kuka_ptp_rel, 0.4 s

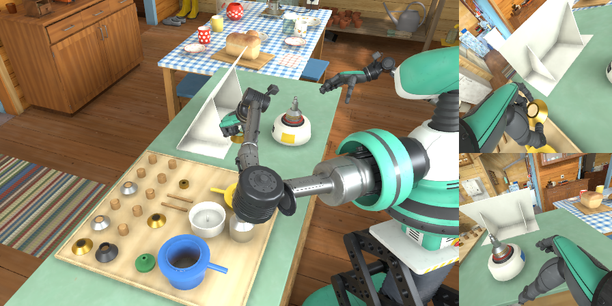R joints 67 37 -39 84 -84 63 -161, 612 -72 139, -28 71 -65, 92 39 4, 96, tips 15 -12 123, 21 106 124, 4 106 125, -13 107 122, -28 104 102. L joints 65 101 -42 126 78 -71 60, 458 392 150, -1 -13 -99, -89 -45 7, 30, tips 15 -15 109, 16 -77 108, 6 -45 64, -10 -42 56, -22 -42 51. Torso joints 166. Base. Camera -423 748 858, 73 -27 -63, -35 -94 0

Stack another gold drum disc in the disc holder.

L: PTP_REL {A1 1.73, A2 -19.53, A3 5.74, A4 1.14, A5 -4.58, A6 -13.06, A7 -1.87}
L: GRIP(15.9)
